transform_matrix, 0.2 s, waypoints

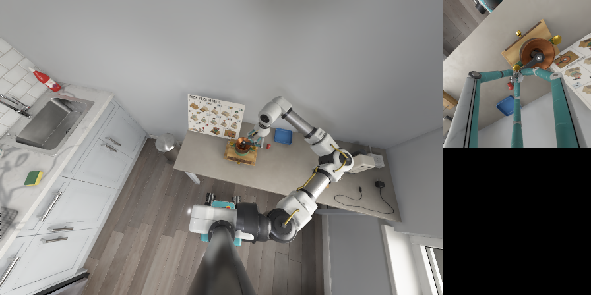R 470 -166 241, -1 0 -100, 96 28 -1, 21, tips 0 -16 198, 15 9 199, -15 9 199. Base. Camera 42 -3 1077, 40 5 -91, 11 -99 -1
matrix: -0.283 0.959 -0.009 0.470 0.959 0.283 0.003 -0.166 0.005 -0.008 -1.000 0.241; gripper: 0.021; thumb: 0.000 -0.016 0.198; index: 0.015 0.009 0.199; middle: -0.015 0.009 0.199
base: 0.000 0.000 0.000

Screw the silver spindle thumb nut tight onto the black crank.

matrix: -0.559 0.829 -0.002 0.486 0.829 0.559 0.003 -0.104 0.003 0.000 -1.000 0.240; gripper: 0.006; thumb: 0.000 0.001 0.192; index: -0.011 -0.006 0.187; middle: 0.010 -0.006 0.187
